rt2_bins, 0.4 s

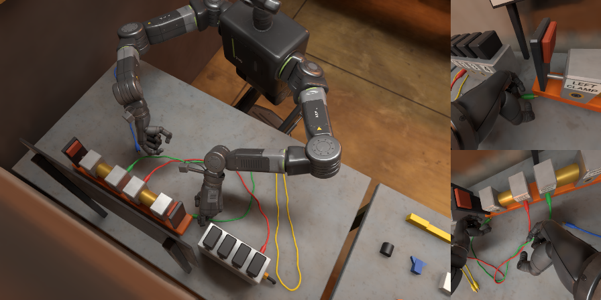R 537 61 974, -45 72 -54, 70 -9 -71, 15, tips 18 26 106, 17 68 108, 6 43 74, -10 40 66, -21 39 60. L 598 271 876, 29 -20 -93, -57 -82 0, 15, tips 17 -25 107, 17 -68 108, 6 -43 74, -10 -40 66, -21 -39 60. Base. Camera 748 528 1943, -32 -30 -90, -72 69 2

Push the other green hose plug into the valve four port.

0 128 128 128 128 128 128 216 128 128 128 128 128 128 128 128 128 128 128 128 128 128 128 133 129 111 128 127 128 213 128 128 128 128 128 128 128 128 128 128 128 128 128 128 128 128 128 128
